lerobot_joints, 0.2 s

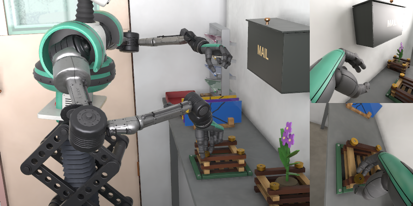R joints 30 56 -35 109 79 -63 -35, 450 -185 86, 0 -1 -100, 40 92 -1, 28, tips 15 25 124, 24 68 125, 6 68 125, -10 40 64, -21 39 57. L joints 39 72 -34 112 115 -30 -5, 519 170 291, 11 -70 -71, -85 30 -43, 32, tips 15 -23 124, 24 -71 125, 6 -70 125, -10 -40 66, -21 -39 59. Torso joints 249. Base. Camera 402 -1432 641, -8 95 -29, 100 8 -4
{"right_j1.pos": 30.5, "right_j2.pos": 55.7, "right_j3.pos": -34.8, "right_j4.pos": 109.0, "right_j5.pos": 78.5, "right_j6.pos": -63.1, "right_j7.pos": -35.5, "right_grip.pos": 29, "right_thumb_x.pos": 15.2, "right_thumb_y.pos": 25.2, "right_thumb_z.pos": 124.4, "right_index_x.pos": 24.0, "right_index_y.pos": 68.5, "right_index_z.pos": 125.5, "right_middle_x.pos": 6.2, "right_middle_y.pos": 68.5, "right_middle_z.pos": 125.0, "right_ring_x.pos": -9.9, "right_ring_y.pos": 40.3, "right_ring_z.pos": 63.9, "right_little_x.pos": -21.0, "right_little_y.pos": 38.6, "right_little_z.pos": 57.2, "left_j1.pos": 39.5, "left_j2.pos": 71.7, "left_j3.pos": -34.0, "left_j4.pos": 112.1, "left_j5.pos": 114.7, "left_j6.pos": -30.4, "left_j7.pos": -4.8, "left_grip.pos": 33, "left_thumb_x.pos": 14.7, "left_thumb_y.pos": -23.3, "left_thumb_z.pos": 124.2, "left_index_x.pos": 23.9, "left_index_y.pos": -70.5, "left_index_z.pos": 125.3, "left_middle_x.pos": 6.0, "left_middle_y.pos": -70.3, "left_middle_z.pos": 124.9, "left_ring_x.pos": -9.8, "left_ring_y.pos": -39.9, "left_ring_z.pos": 65.9, "left_little_x.pos": -21.1, "left_little_y.pos": -38.8, "left_little_z.pos": 59.4, "t1.pos": 249.0, "forward.pos": 0.0, "left.pos": 0.0, "turn_left.pos": 0.0}

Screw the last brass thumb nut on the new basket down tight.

{"right_j1.pos": 38.8, "right_j2.pos": 49.7, "right_j3.pos": -38.3, "right_j4.pos": 98.1, "right_j5.pos": 89.6, "right_j6.pos": -77.4, "right_j7.pos": -63.1, "right_grip.pos": 29, "right_thumb_x.pos": 15.2, "right_thumb_y.pos": 25.2, "right_thumb_z.pos": 124.5, "right_index_x.pos": 24.1, "right_index_y.pos": 67.8, "right_index_z.pos": 125.5, "right_middle_x.pos": 6.2, "right_middle_y.pos": 68.5, "right_middle_z.pos": 125.0, "right_ring_x.pos": -9.9, "right_ring_y.pos": 40.2, "right_ring_z.pos": 65.8, "right_little_x.pos": -21.1, "right_little_y.pos": 38.6, "right_little_z.pos": 58.7, "left_j1.pos": 39.4, "left_j2.pos": 71.7, "left_j3.pos": -33.9, "left_j4.pos": 112.1, "left_j5.pos": 114.8, "left_j6.pos": -30.5, "left_j7.pos": -4.9, "left_grip.pos": 33, "left_thumb_x.pos": 14.5, "left_thumb_y.pos": -23.1, "left_thumb_z.pos": 124.3, "left_index_x.pos": 23.8, "left_index_y.pos": -70.1, "left_index_z.pos": 124.9, "left_middle_x.pos": 6.0, "left_middle_y.pos": -69.9, "left_middle_z.pos": 124.9, "left_ring_x.pos": -9.8, "left_ring_y.pos": -39.8, "left_ring_z.pos": 65.9, "left_little_x.pos": -20.5, "left_little_y.pos": -38.9, "left_little_z.pos": 58.7, "t1.pos": 248.9, "forward.pos": -0.1, "left.pos": -0.1, "turn_left.pos": 0.0}
